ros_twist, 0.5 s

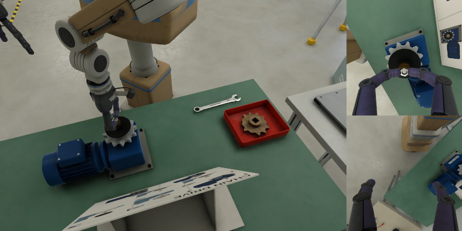R 362 -191 339, 0 0 -100, 0 100 0, 126, tips 0 -74 146, 0 74 147. L 360 183 174, 0 0 -100, 84 54 0, 13, tips 0 15 130, 0 -14 130. Base. Camera 604 595 718, -51 -38 -77, -54 84 -6

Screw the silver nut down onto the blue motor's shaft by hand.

right_twist: {linear: {x: 0.000, y: 0.000, z: 0.000}, angular: {x: 0.00, y: 0.00, z: 0.00}}
right_gripper: {position: 0.126}
right_thumb: {thumb_x: 0.000, thumb_y: 0.000, thumb_z: 0.000}
right_index: {index_x: 0.000, index_y: 0.000, index_z: 0.000}
left_twist: {linear: {x: 0.000, y: 0.000, z: -0.001}, angular: {x: 0.00, y: 0.01, z: -2.20}}
left_gripper: {position: 0.000}
left_thumb: {thumb_x: 0.000, thumb_y: 0.005, thumb_z: 0.002}
left_index: {index_x: 0.000, index_y: -0.004, index_z: 0.004}
cmd_vel: {linear: {x: 0.000, y: 0.000}, angular: {z: 0.000}}
